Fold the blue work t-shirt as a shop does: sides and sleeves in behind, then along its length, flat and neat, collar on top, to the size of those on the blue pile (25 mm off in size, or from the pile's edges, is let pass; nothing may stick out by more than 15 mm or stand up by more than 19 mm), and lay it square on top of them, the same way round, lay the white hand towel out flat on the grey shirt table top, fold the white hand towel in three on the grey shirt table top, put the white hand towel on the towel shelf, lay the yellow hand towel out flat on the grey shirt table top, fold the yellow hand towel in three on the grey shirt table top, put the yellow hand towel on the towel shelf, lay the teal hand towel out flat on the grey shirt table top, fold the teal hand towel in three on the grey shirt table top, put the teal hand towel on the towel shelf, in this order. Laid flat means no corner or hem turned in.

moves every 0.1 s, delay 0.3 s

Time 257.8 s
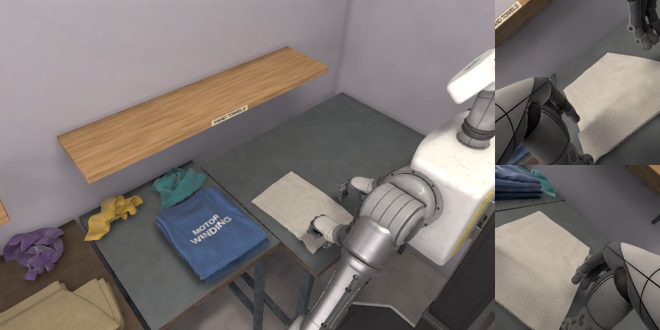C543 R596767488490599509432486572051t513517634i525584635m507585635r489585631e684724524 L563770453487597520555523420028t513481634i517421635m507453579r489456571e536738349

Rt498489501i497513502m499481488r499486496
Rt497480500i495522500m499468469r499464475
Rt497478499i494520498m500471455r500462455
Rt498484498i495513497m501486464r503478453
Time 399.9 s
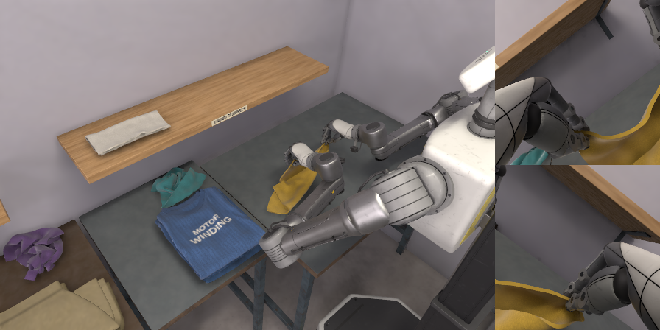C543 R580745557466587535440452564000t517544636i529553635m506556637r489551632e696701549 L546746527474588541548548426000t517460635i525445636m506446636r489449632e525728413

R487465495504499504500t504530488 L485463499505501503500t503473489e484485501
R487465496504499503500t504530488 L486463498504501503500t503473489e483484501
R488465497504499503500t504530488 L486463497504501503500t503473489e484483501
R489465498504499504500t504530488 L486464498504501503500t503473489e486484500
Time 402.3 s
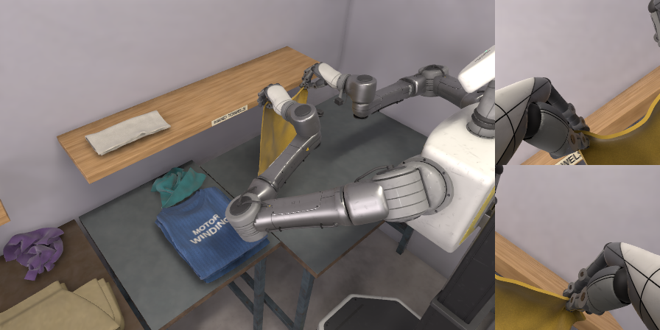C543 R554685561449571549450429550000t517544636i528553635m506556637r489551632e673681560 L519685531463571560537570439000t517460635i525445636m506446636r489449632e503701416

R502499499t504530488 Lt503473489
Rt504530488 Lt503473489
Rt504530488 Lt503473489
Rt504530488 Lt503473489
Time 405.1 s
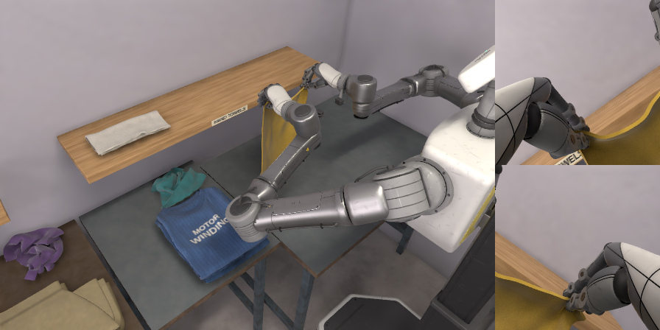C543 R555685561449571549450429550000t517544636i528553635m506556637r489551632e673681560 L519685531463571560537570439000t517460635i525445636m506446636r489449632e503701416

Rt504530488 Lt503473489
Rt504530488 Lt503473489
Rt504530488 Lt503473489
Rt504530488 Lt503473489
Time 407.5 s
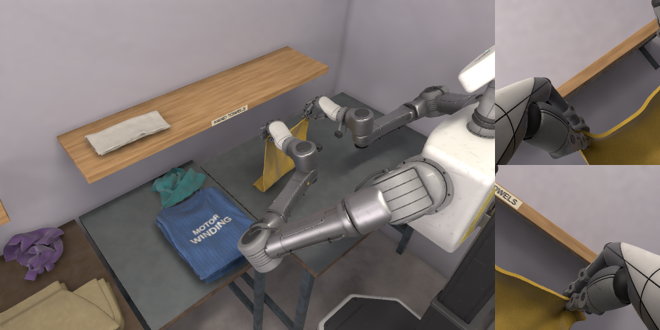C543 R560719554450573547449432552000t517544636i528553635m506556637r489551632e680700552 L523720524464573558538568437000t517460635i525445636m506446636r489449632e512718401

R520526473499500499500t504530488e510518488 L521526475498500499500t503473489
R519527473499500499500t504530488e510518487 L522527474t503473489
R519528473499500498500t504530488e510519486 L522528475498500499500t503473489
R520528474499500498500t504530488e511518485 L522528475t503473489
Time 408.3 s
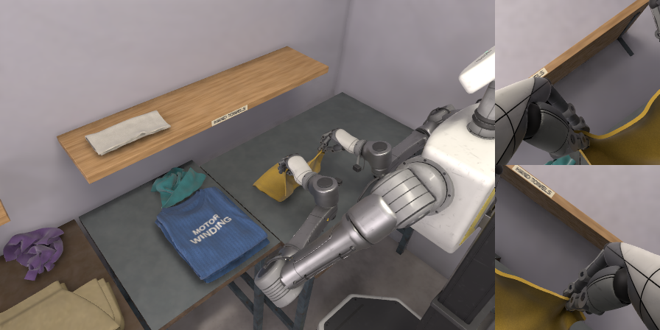C543 R576742533453576545447435554000t517544636i528553635m506556637r489551632e690715541 L540743504466576555539565435000t517460635i525445636m506446636r489449632e524730383

R517530477t504530488e510514485 L518529478498500499500t503473489
R517530478498500499500t504530488e510513485 L518528478t503473489
R518529478498500498500t504530488e511513485 L517529476498500499500t503473489
R519528479t504530488e511512485 L517529475498500498500t503473489
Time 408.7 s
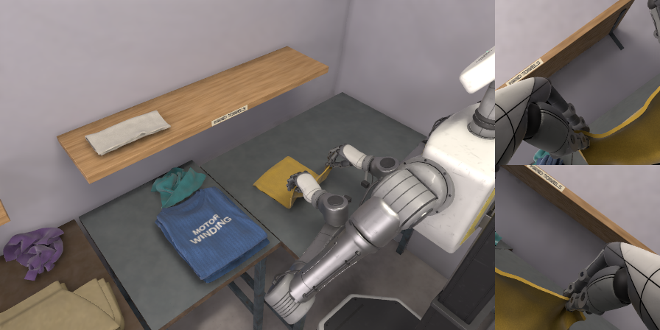C543 R583754524454578544445437555000t517544636i528553635m506556637r489551632e695721535 L548755494467578553540563433000t517460635i525445636m506446636r489449632e530733374

R520528478499500498500t504530488e511511485 L517528476t503473489
R520528477t504530488e511510485 L518526477499500499500t503473489
R520527476498500499500t504530488e510510484 L520524478498500499500t503473489
R520523476498500498500t504530488e511509485 L520521478t503473489
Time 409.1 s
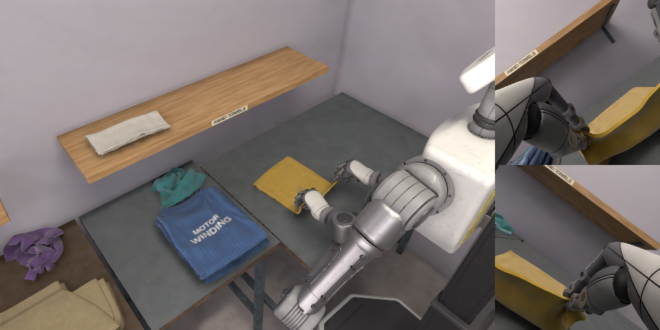C543 R591767515456579542444439556000t517544636i529553635m506556637r489551632e699726528 L555767484469580552541561432000t517460635i525445636m506446636r489449632e536734366

R520518477t504530488e511508486 L520518477498501499500t503473489
R519513477499500499500t504530488e510507486 L519514478t503473489
R517511478499500499500t504530488e508506487 L517511480499500499500t503473489
R514508481499500499500t504530488e506505489 L514509483t503473489
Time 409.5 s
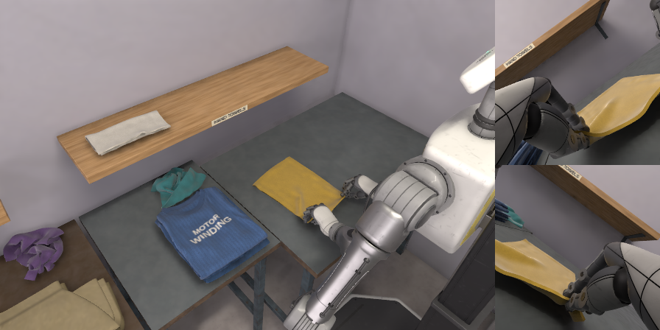C543 R599776506458581541443441557000t517544636i529553635m506556637r489551632e704730522 L563776475470581550542559431000t517460635i525445636m506446636r489449632e541736360

R511506484t504530488 L511507486499500499500t503473489
R508504488t504530488 L508505489t503473489
R505503492t504530488 L505503492t503473489
R503502496t504530488 L503502495t503473489
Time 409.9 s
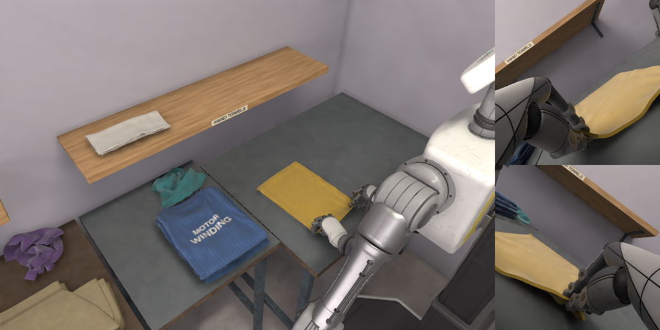C543 R605780498458582540442442558000t517544636i529553635m506556637r489551632e707733517 L569780468470582549542558430000t517460635i525445636m506446636r489449632e544736355

R502501498t504530488 Lt503473489
Rt504530488 L501500499t503473489
Rt504530488 Lt503473489
Rt504530488 Lt503473489
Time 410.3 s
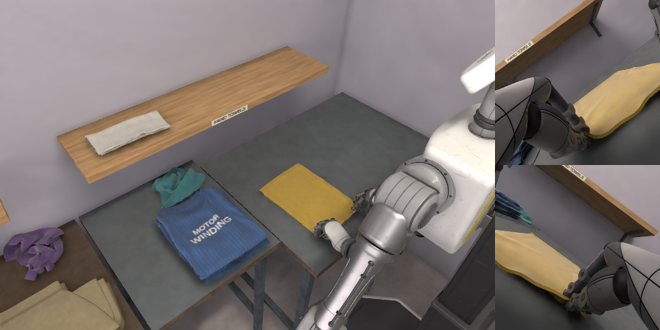C543 R607781496458582540442442558000t517544636i529553635m506556637r489551632e707733515 L570781466471582549542557430000t517460635i525445636m506446636r489449632e545735354

Rt504530488 Lt503473489
R501499499t504530488 L500500499t503473489
R503499499t504530488 L499500498t503473489
R504499500t503528489i493489495 L498500498499500500500t503474490i497515494m500507496
R502500501499500499500t502517494i495495498m500496497r500504500 L498500500498500499500t502483494i499507497m501502498r500496500
R499499501498500498500t501508497i497498499m501497498r500503500 L498500502497500499500t501492498i500499500m501499499r500494500
R497498501497500497500t500499499i499503500m501502499r500507500 L499499502497500498500t500500499i500493500m500493500r500492500
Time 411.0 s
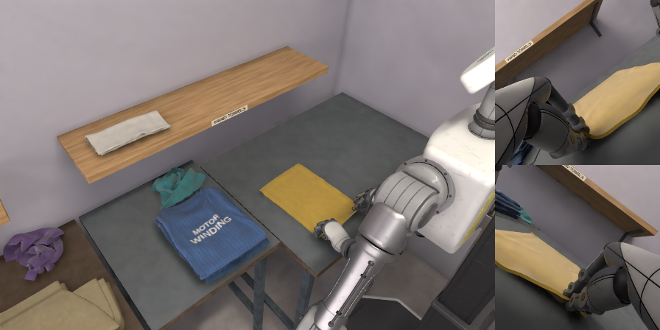C543 R607781496458582540442443558000t517544636i527554636m506556637r489551632e708733515 L569781465471582549542557429000t517460635i525445636m506446636r489449632e545735353

R497497501497500497500t500502499i499499499m501499499r500502500 L499498502497500498500t501497499i500496500m500497500r500496500
R499497500498500497500t500499498i499501498m500502499r500504500 L500497500497500498500t500500499i500492499m500495500r500495500
R501497499498500498500t500501498i499499498m500500499r500501500 L502497499497500498500t500500499i499497498m500499500r500498500
R503497496498500498500t500498498i499502498m500504499r500505500 L503497497497500499500t499504500i499496499m500496500r500495500
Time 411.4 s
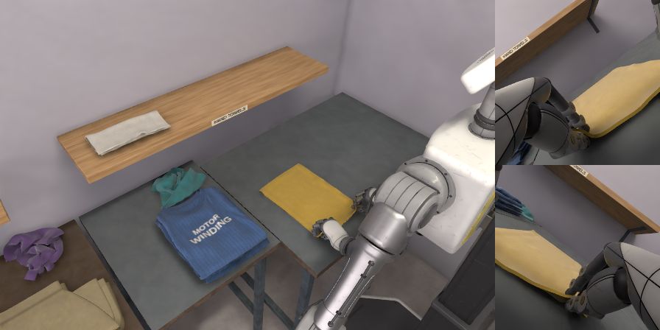C543 R607781496462585537440447560000t517542635i525559636m507558636r489557632e708733516 L569781466473585545544553427002t517459635i525441636m506441636r489441631e544735354

R504497495497500497500m500503500r500503500 L504497496497500499500i500499500m500498500r500498500
R505498493497500497500t499495499i500506500m500506500r500505500e501499501 L506497493497500498500t499506501i500497501m500495500r500495500
R506497493497500497500t499495501r500504500 L507496493497499497500t499503500m500497500r500497500
R504493494496500496500t499493501i501506501m500506500r500507500 L505493494495499497500t499505500i500495500m500495500r500494500
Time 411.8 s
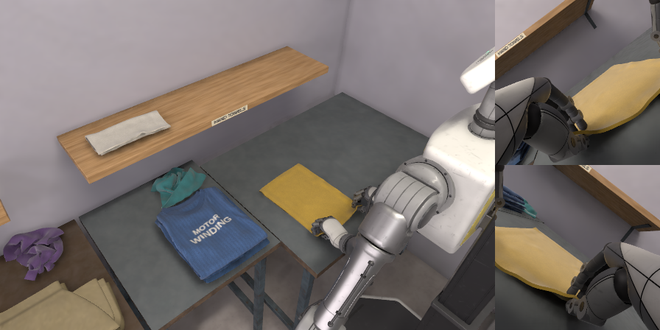C543 R607780495465587533438451562004t517541633i524560634m507561635r489561632e709732516 L570780465475588541545548425009t517461634i524436635m507437636r489437631e545735353

R503489497495500494500 L504489497493500496500t500501500i500499500m500499500r500499500
R501486498494500493500t499494500i500506501m500506501r500506500 L502486498492500495500t499504500i500496500m500496500r500496500
R500485499493500493500t499493500i500508500m500508500r500508500 L501485499492500495500t499506500i500494500m500494500r500494500e495501507
R499485500493500493500t498491500i500510500m500510500r500510500 L500485500492500495500t499509500i500491500m500491500r500491500
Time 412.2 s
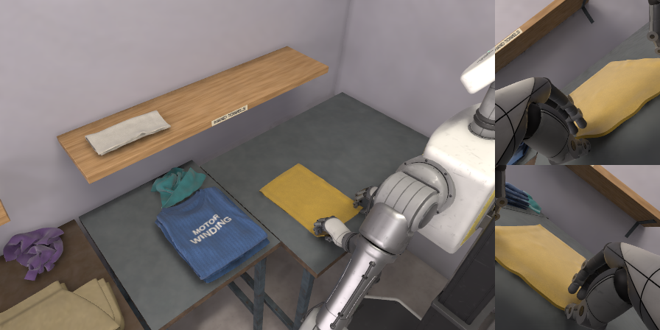C543 R609778493470591528436459565018t516534634i525567635m507567635r489568632e709732517 L572778463479591535547541422018t516466634i525432635m507432635r489432631e546735352

R499487501495500494500t498490500i500510500m500510500r500510500 L499488501493500496500t498510500i500490500m500490500r500490500
L500493501496500498500t499508500i500492500m500492500r500492500
hold
R501499499500500500500
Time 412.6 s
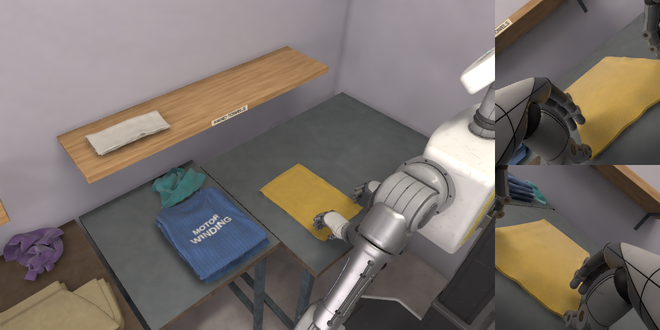C543 R609773493479596519432472568039t514524634i525578635m507579635r489579632e708731518 L572773463486596525550528418036t514475635i525423635m507423635r489422631e544735355

hold
hold
hold
hold
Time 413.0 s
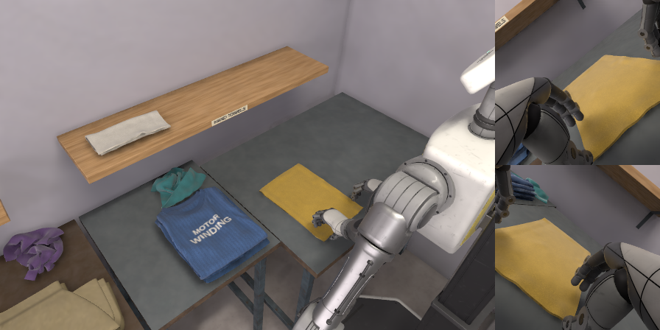C543 R609772492480596519432473568046t514520634i525581635m507582635r489582632e708731519 L572772463486596523550527418045t514480634i525418635m507418635r489418631e544736356

R500500499
hold
hold
R501500500
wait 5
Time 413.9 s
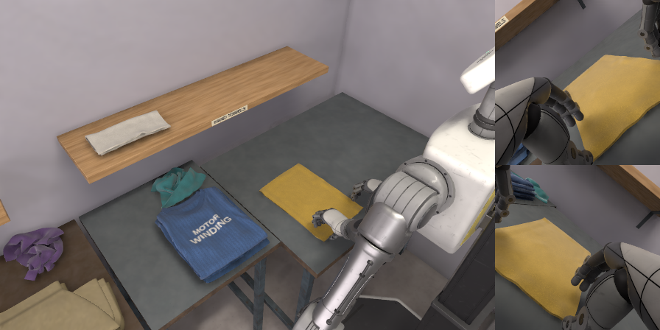C543 R609772493480596519432472568046t514520634i525581635m507582635r489582632e708731519 L572772463486596523550527418045t514480634i525418635m507418635r489418631e544736356

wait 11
R500503501498500499500 L501503501498499499500
R499507503497500497500e496497506 L502508502496499498500i500501500r500501500
R498512506496500495500e494497508 L501511504495498496500
R496515506495500494500t500501500i500499500m500499500r500499500e494497507 L501513506494497495500m500501500
R496516506494500494500e494498506 L501515507493497495500
R496515505494500494500e493498506 L501515506492497496500
R497513504495500495500e494498506 L501513505493498496500
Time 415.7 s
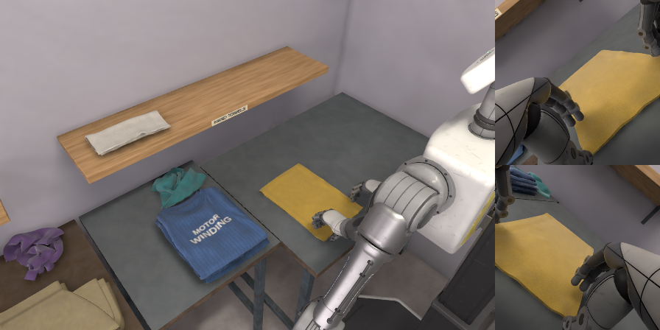C543 R609776494485598514431479569046t514520634i525581635m507582635r489582632e706730521 L572776464490598518553520417045t514480634i525419635m507418636r489418631e545738359

R497508503496500496500t500502500i500499500m500498500r500498500 L501509505495498497500t500497500i500502500m500502500r500502500
R499504502t500503500m500499500 L501505503t500496499m500501500
R499504501t501509499i500496500m500498500r500495500 L500503502t501490498i500504499m500502499r500506500
R499504501t501517497i499492499m500496499r500495500 L499503502501500501500t501483497i500507499m500504499
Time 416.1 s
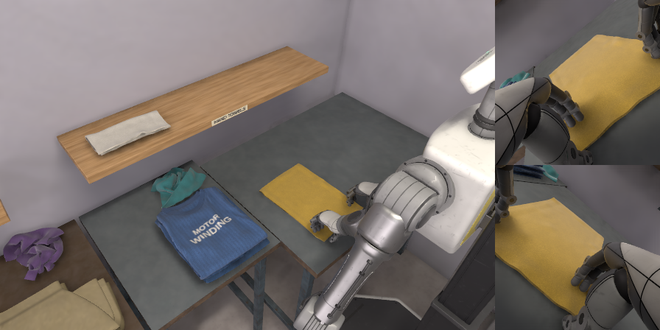C543 R607782496492600506429490570044t514520634i525580635m507581635r489581632e703729523 L573782466495600507556509418045t513480634i525419635m507419635r489419631e547740365

R498504502501500501500t501518497i499492499 Lt501484497i500507499m500504499
R498503503t502520496i499491498m500494499r500497500 L500502501t501483496i499509498m500505499r500502500
R499501502502500502500t501515496i499490498m500494499r500496500 L500501501502500501500t500486496i499509498m500506499r500504500
R500500501t500511496i500491498m500494499r500495500 Lt500490497i499509498m500506499r500504500
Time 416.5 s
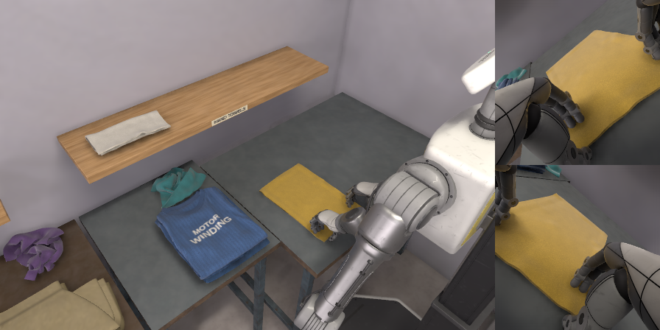C543 R607783496494600505429493570031t515529633i524574635m507577635r489576632e703729524 L573783467496600506557508418028t516469632i525425635m506423635r489425631e547741366

R500500500t499507498i500493499m499495500r500495500 L501500500t499494499i500507499m500506500r500504500
R500500501501500501500t499505499i500494499m500496500r500496500 L500500500501500501500t499496499i500505499m500505500r500504500
R499500501t499505499i499494499m500496500r500496500 L499500501t499495499i500506499m500505500r500504500
R499500501501500501500t499506499i499494499m500496500r500496500 L499501501502500501500t499494498i499506499m500504499r500504500
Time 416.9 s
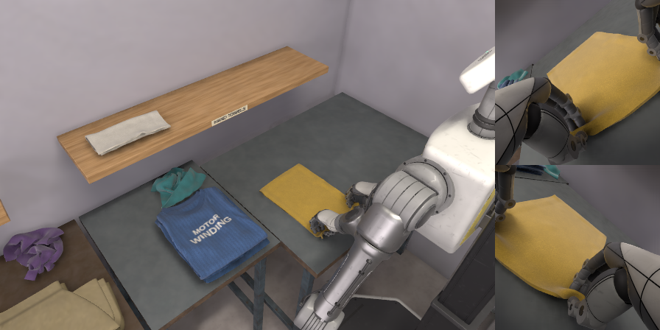C543 R606783498492600506429490570006t518546629i524565633m507570633r489571632e703729523 L572783468495600508557510418006t518454629i524434633m506430633r489429631e547741366

R499500501502500502500t499507498 L499500501t499494498m500504499r500503500
R499500501t500508497i500493498m500496499r500497500 L499500501502500501500t499492497i499507498m500504499r500503500
R499500501502501502500t500509497i500492497m500495499r500497500 L499500501502500501500t500492498
R498500501502501502500t500510497i499491497 L499501501502500502500t500491497i500508498m500503500r500502500
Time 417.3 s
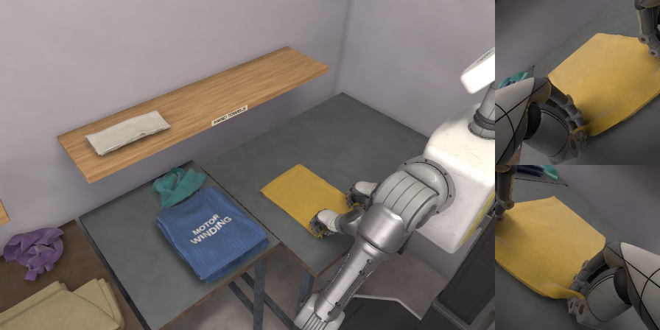C543 R605783498491599507429488570003t518546630i524564634m506566634r489565632e703729523 L572783469493599510557512419002t518453630i524436633m506434633r489434631e547741365

R499500501502500502500t500510496i499491497 L499501501502500502500t500491497
R499500501503500503500t500511496i499490497m500495498r500499500 L499501501503500502500t500490496i499509497m500503499r500502500
R499500501503500503500t500511496r500499500 L498501501504500502500t500490496i499509497m500503499r500502500
R499500500503500504500t500511496r500499500 L499501501504500503500t500490496
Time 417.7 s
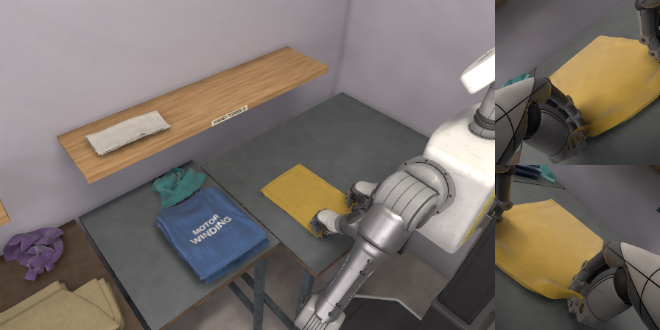C543 R604783499488599510430485570002t518546631i524564634m507565634r489562632e703730523 L571783469491599512557515419000t518453630i524436634m507437633r489437631e548741365

R499500501504500504500t500512495i499489496m499495498r500498500 L499500501504500504500t500490496
R498500501504500503500t500512495 L499500501504500503500t500489496i499510497
R498500501503500503500t500512495 L499501501503500502500t500489496m500503499r500501500
Rt500512495e498499502 L499500501502500501500t500489496
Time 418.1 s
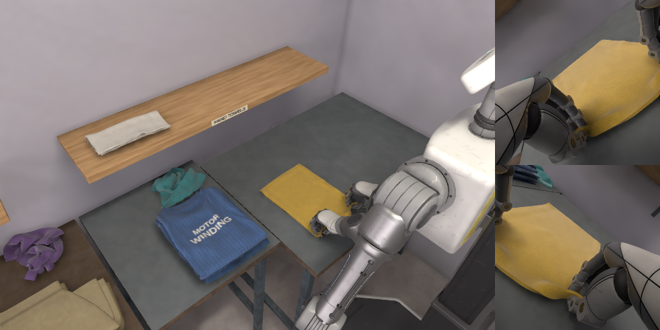C543 R604783499484598514431479569002t518546631i525564635m507564634r489561632e704730521 L571783470488598517556521420000t518453630i525436634m507438633r489439631e548741364

Rt500512495m500494498 Lt500489495m499504499
R499497500t500512495 L499497500t500488495i498511496r500501500
R499494501t500512495 L499493500t500488496
R498489502t500512495 L498489502t500488496e495499505
